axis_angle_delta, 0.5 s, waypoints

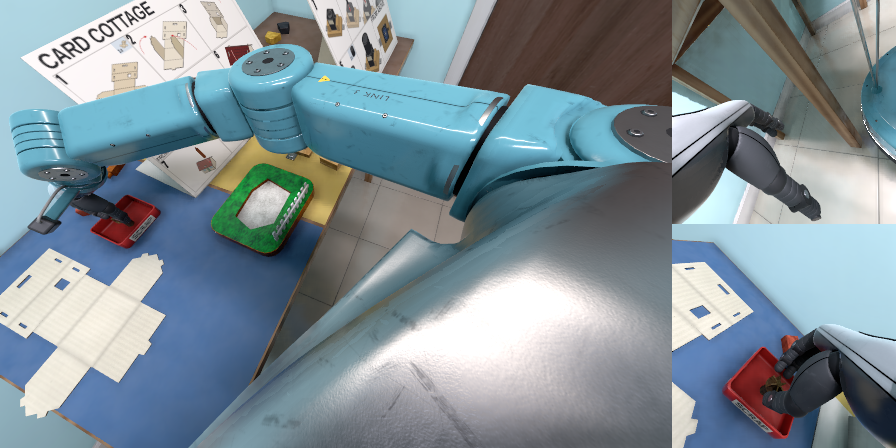R 637 114 828, 0 0 -100, 89 46 0, 31, tips 16 23 124, 21 67 125, 4 69 126. L 108 347 508, 0 0 -100, -94 34 0, 96, tips 15 12 123, 21 -106 124, 4 -106 125. Base. Camera 160 -44 1236, 34 -32 -89, -69 -72 0

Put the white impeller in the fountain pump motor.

right position: -2.0 -3.5 5.2; rotation: 0.00 -0.01 1.00 11.0; gripper: 3.8; thumb: 0.0 -0.2 0.0; index: 0.0 0.6 0.0; middle: 0.0 0.5 0.0
left position: 0.0 0.0 0.0; thumb: 0.0 0.0 0.0
base: 0.0 0.0 0.0
